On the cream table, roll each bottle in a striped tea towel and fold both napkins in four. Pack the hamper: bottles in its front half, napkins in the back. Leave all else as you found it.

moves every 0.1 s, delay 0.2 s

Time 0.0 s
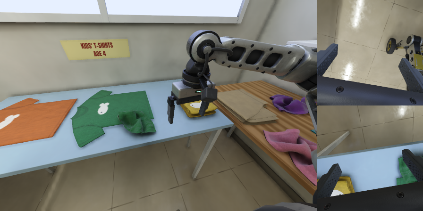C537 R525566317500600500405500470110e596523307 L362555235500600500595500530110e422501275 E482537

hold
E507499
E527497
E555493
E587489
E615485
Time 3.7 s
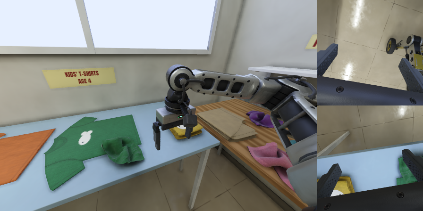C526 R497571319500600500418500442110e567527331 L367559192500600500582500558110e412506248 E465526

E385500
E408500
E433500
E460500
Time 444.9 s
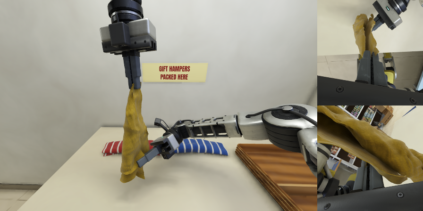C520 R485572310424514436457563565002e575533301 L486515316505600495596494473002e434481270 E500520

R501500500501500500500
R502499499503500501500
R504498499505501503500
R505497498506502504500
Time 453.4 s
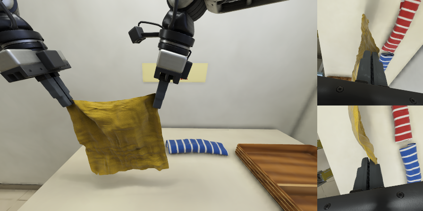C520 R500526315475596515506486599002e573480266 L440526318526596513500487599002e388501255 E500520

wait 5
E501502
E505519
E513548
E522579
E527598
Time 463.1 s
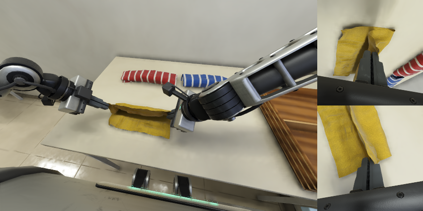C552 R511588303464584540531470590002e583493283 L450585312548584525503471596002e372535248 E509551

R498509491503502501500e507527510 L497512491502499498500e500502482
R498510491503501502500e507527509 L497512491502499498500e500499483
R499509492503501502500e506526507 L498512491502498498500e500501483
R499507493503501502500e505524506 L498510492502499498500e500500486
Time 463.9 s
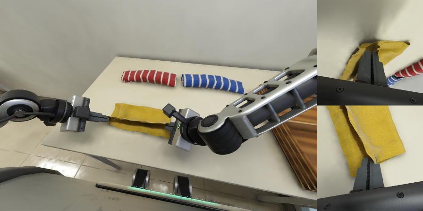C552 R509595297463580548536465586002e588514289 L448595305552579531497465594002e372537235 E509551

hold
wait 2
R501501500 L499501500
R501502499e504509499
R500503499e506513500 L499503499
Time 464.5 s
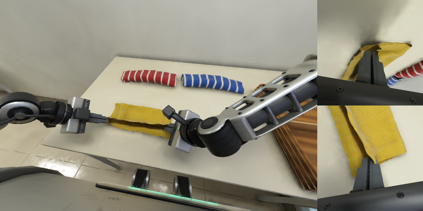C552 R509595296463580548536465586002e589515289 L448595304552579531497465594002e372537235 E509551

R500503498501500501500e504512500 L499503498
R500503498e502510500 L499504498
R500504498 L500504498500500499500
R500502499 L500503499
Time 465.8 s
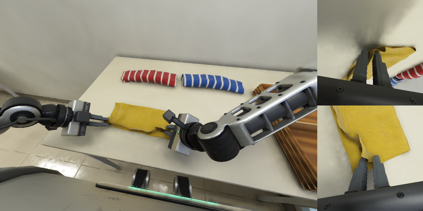C552 R509598295462579548536465586010e591522290 L448597303553579531497465594010e372537234 E509551

hold
hold
hold
hold
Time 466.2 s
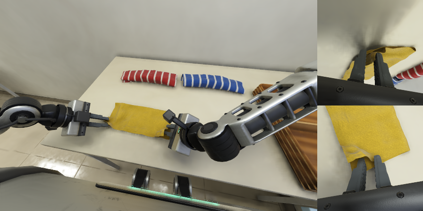C552 R509598295462579548536465586016e591521290 L448597303553579531497465594016e372537234 E509551

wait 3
R502500499499500500500 L498499500
R504499499497499499500e510500495 L495498500499501501500
R508498498495497499500e516497490 L492498501497502501500
R511497498494496499500e520491487 L490497502495502501500
R513494498492496499500e517481485 L488494503494503502500
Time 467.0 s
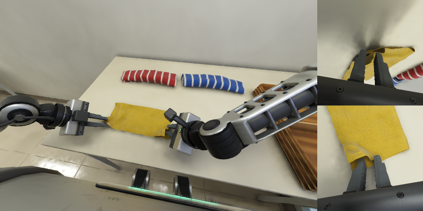C552 R511597295462581544534468588016e595521287 L446597303553580529498467594016e372537233 E509551

R514491499491496498503 L487492504494504503503
R512488502492496498500 L491489506494504504500
R510487504493497497500 L496487507495503505503
R509486505493498497500e501474488 L498485507495503506500
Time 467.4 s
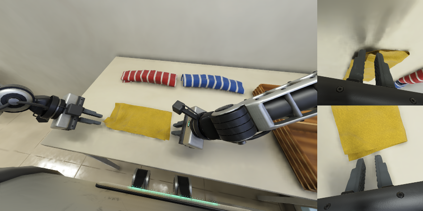C552 R517594294461587532528478594019e601510281 L441593305550584519505476597019e372536237 E509551

R508486505493497497504e504482488 L498485508495503507500
R509486505493497497500e504485489 L499486508495503507500
R509486504493498497500 L499486508495502506504
R508487504494498497500 L498487507495502505500
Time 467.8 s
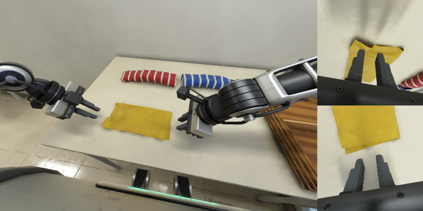C552 R521587297465591521523487596023e602501275 L440587309542590510511484598021e372533247 E509551

R506489503495498498500 L498490506496502505500
R504492502496498499500 L499493504498502504500
R503495501497499499503 L500495502499501502500
L500497501
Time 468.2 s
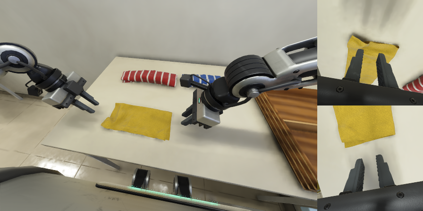C552 R523583298467593513520494598023e603499272 L440582311536593503515491598025e373531255 E509551

L500499501499500500500
hold
hold
R500500499
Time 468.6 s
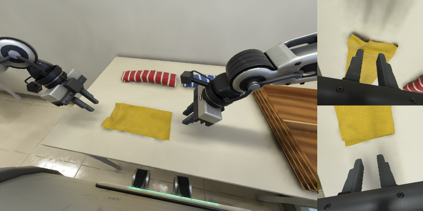C552 R524582298467594512520495598026e604499272 L440582312535594502515492599025e373531256 E509551

hold
hold
hold
R498500501499501500500 L499500500
R496500502499504499500 L499499501500500501500
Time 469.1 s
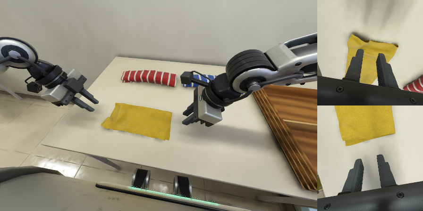C552 R524582298467594512520495598026e604499272 L440582311535594502515492599025e373531256 E509551

R494500502498507498500e487492506 L498498501
R492500503497509498503e485490507 L497497502500500502500
R489500503496511499500 L496497502500500502500
R487500504496513498500 L497497502500501502500
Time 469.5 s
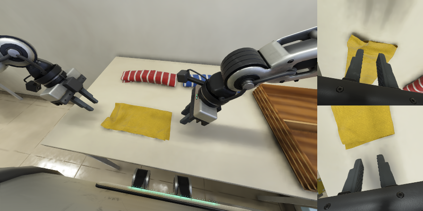C552 R521582299470595511529498596029e599496275 L439581312534594502515493599025e373530256 E509551

R487500504496514498500 L496496502500501502500
R487500504496515498503 L496496502500500503500
R487500504496514498500 L497496502
R487500504496514498500 L496497503499500502500
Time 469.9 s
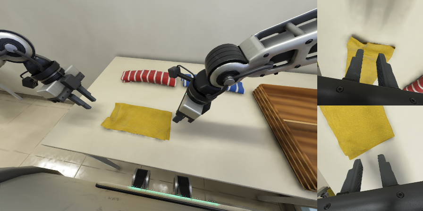C552 R516582301476596511549502587032e590493279 L437579313530595502516493598025e373530257 E509551

R487500504496514498500 L496497503499500503500
R487500503496514498503 L496496502
R486500503496514498500 L496496502500500502500
R486500503496514497500 L496496502500500502500
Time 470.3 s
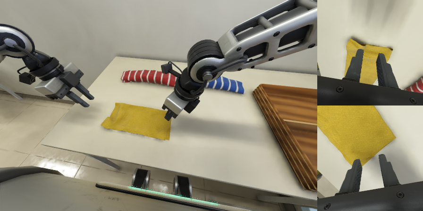C552 R510582302481598510566506575035e581491283 L435578314527596501516495599025e374529259 E509551

R487500504496514497500 L496496502500501503500
R487500504496514498503 L496496502500501503500
R487500503496514498500e481498504 L496497503499500502500
R487500503496514498500e480498503 L496497503499500502500
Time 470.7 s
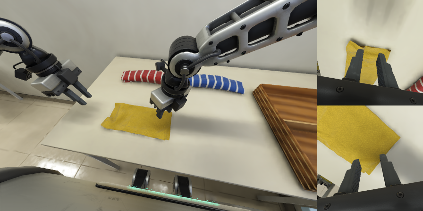C552 R504582304487599507581507558038e572491286 L434576315523597501517495598025e374529260 E509551

R486500504496514498500e481500503 L496496502500500502500
R486501504496514498500 L496496502500500503500
R485503503497514498500 L496496502500500503500
R485504503498514498503 L496496503500500502500
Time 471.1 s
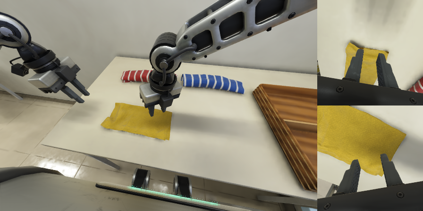C552 R498582305491600503592507538038e563491287 L432574316520598500517497598025e374528261 E509551

R484505503498515498500 L496496502500500502500
R483506503499515498500 L496496502499500502500
R483507503499514498500 L496497502499500503500
R483508503499514498500 L496497502
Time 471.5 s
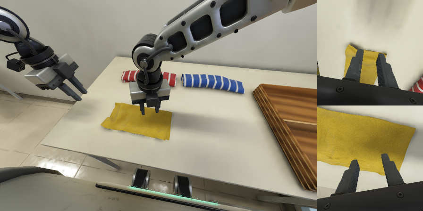C552 R491584307495600502599505516041e553492288 L430572317516599499517498598025e375527262 E509551

R483508503499515498500 L497496503500500502500
R483508503499515498500e480510502 L496496502500501503500
R484513503499514498500e483517506 L496496502500501503500
R486519503500512498500e486523508 L496496502500500502500
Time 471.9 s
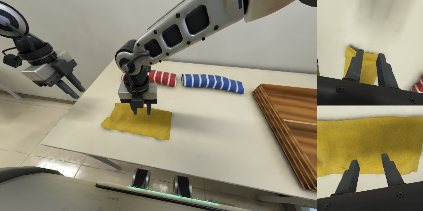C552 R483588308498600500600502494041e543496289 L428571318512599499518499598025e375526264 E509551

R491522502500507499500e493525509 L496497502499500502500
R497521500e499522508 L497498502499500502500
R500517500e502516506 L499498502
R500511500e502513505 L499498501
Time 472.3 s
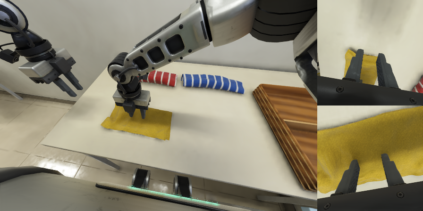C552 R479597309500600500598500482041e539506293 L427569319509600498518500598025e376526265 E509551

R500505500
hold
hold
hold
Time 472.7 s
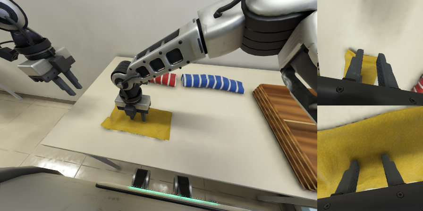C552 R479600309500600500598500482041e540509294 L426569319509600498518500598025e376525265 E509551

R500501500
R500503500
R500504500
R500504500
R500503500
R500504500500500500497
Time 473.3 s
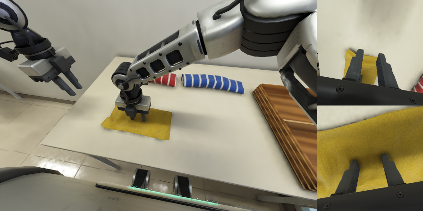C552 R479601309500600500598500482041e540510294 L426569319509600498518500598025e376526265 E509551

R500504500500500500496
R500504500500500500510
R500504500500500500503
hold
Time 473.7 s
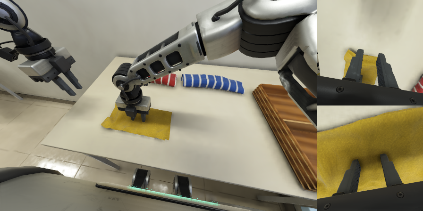C552 R479601309500600500598500482038e540510294 L426569319509600498518500598025e376526265 E509551

R501504499500500500490
R501504499499500500495
hold
hold
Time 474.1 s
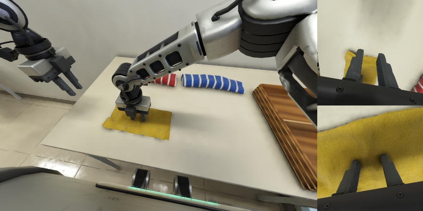C552 R479601309500600501598500482036e540510294 L426569319509600498518500598025e376526265 E509551

R500503499500500500495
hold
R500504500
hold
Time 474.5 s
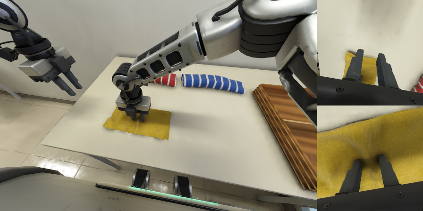C552 R479601309500600500598500482031e540510294 L426569319509600498518500598025e376526265 E509551

R500504499500500500495
hold
hold
hold
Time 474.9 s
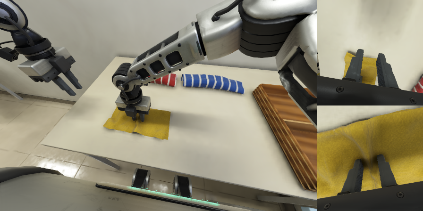C552 R479601309500600501598500482027e540510294 L426569319509600498518500598025e376526265 E509551

R500503499499500500495
hold
R500504500
hold
R501504499500500500495
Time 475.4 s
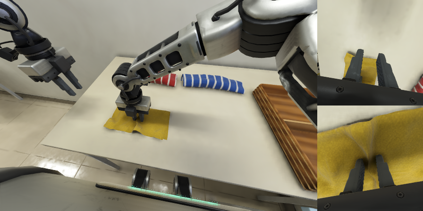C552 R479601309500600500598500482022e540510294 L426569319509600498518500598025e376526265 E509551

hold
hold
hold
R500504499500500500495
hold
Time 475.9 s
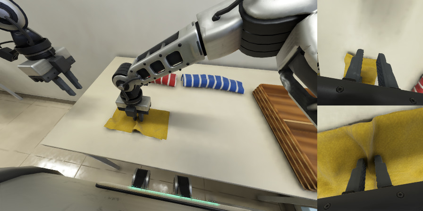C552 R479601309500600500598500482018e540510294 L426569319509600498518500598025e376526265 E509551

hold
hold
R500504499499500500496
hold
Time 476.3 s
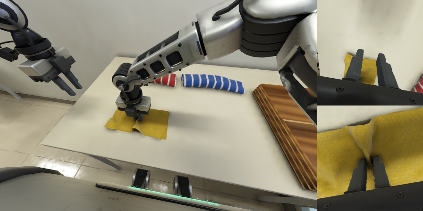C552 R479601309500600501598500482013e540510294 L426569319509600498518500598025e376526265 E509551

hold
hold
R500503500500500500497
hold
R500504499
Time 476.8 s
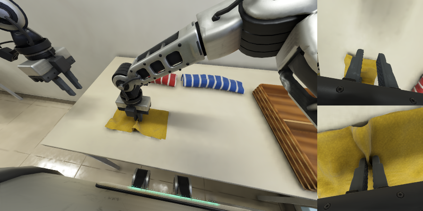C552 R479601309500600500598500482004e540510294 L426569319509600498518500598025e376526265 E509551

hold
R500504499499500500495
hold
hold
hold
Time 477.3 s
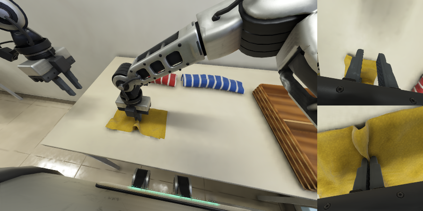C552 R479601309500600500598500482002e540510294 L426569319509600498518500598025e376526265 E509551

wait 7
R500500500
R500499499e503504502
R500496499e505503502
R501492499e505502502
R501488500
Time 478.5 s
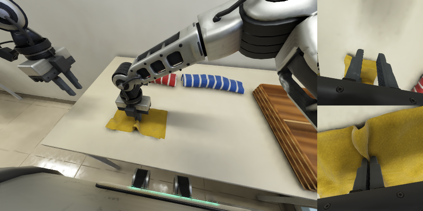C552 R479600309500600500598500482002e541511295 L426569319509600498518500598025e376525265 E509551

R500486500
R500485500500500499500
R500485500
R500485501
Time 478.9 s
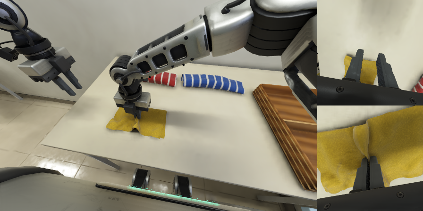C552 R479594309500600500598500482002e543509294 L426569319509600498518500598025e376526265 E509551

R500486500
R500486499
R500486500
R500487500
